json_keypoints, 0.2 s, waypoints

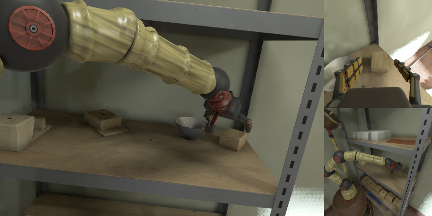R 728 38 95, 79 19 -58, 23 -97 -1, 104. Camera 21 -347 345, 67 69 -27, 73 -67 10
{"arm": {"points": [632.7, 15.3, 164.5, 713.9, 98.6, 95.9, 742.2, -22.1, 94.8]}}

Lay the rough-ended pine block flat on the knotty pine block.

{"arm": {"points": [644.0, 11.3, 159.3, 727.6, 92.9, 91.5, 753.6, -28.4, 91.1]}}
